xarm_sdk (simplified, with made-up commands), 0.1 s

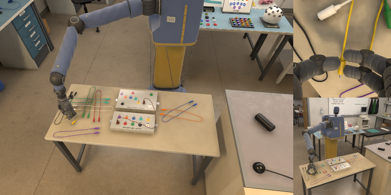R 762 -837 36, 11 -7 -99, 50 86 0, 4, tips 0 -14 158, 15 11 160, -15 13 160. Base. Camera 1591 -227 1249, -64 -1 -77, -1 100 0
arm.set_servo_cartesian([761.9, -837.0, 36.2, -179.9, 7.4, 149.9])
arm.set_gripper_position(20)
arm.move_thumb(0.0, -14.3, 158.5)
arm.move_index(15.2, 10.8, 159.6)
arm.move_middle(-15.2, 12.8, 160.4)
base.move(0.0, 0.0, 0.0)

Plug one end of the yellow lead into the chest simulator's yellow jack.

arm.set_servo_cartesian([761.9, -837.1, 41.3, -179.9, 7.2, 149.9])
arm.set_gripper_position(0)
arm.move_thumb(0.0, -8.8, 155.9)
arm.move_index(15.2, 7.4, 157.7)
arm.move_middle(-15.2, 7.4, 157.9)
